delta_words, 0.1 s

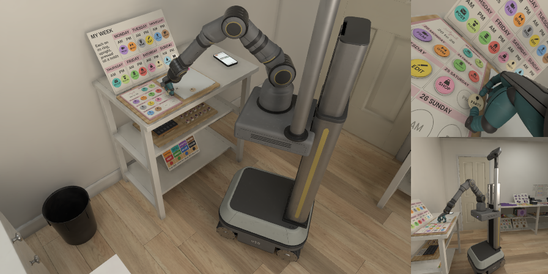R -181 850 1218, 0 100 0, -51 0 86, 15, tips 14 20 90, 14 58 91, 5 37 55. Base. Camera 877, -1 68 73, 100 1 0

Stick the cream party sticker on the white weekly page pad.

R left 15 down 3 near 10 cw 2 close 15t500502499i500496499m500500500 B500500500
